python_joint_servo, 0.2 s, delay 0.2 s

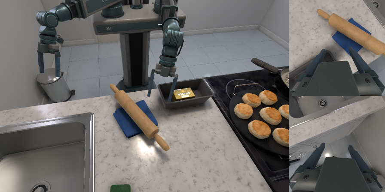R joints 44 4 15 8 -61 -16, 455 -521 103, 43 -25 -87, -50 -87 1, 80. L joints -15 74 97 9 -62 -13, 704 -34 101, 42 -25 -87, -44 -90 4, 80. Torso joints 730. Camera 1111 -200 607, -63 15 -76, 21 98 2
right.servo_j([0.766, 0.004, 0.015, 0.132, -1.062, -0.278])
right.gripper.move(0.080)
left.servo_j([-0.255, 0.074, 0.097, 0.154, -1.080, -0.231])
left.gripper.move(0.080)
torso.move(0.730)

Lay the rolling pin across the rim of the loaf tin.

left.servo_j([-0.362, 0.082, 0.105, -0.052, -1.052, 0.220])
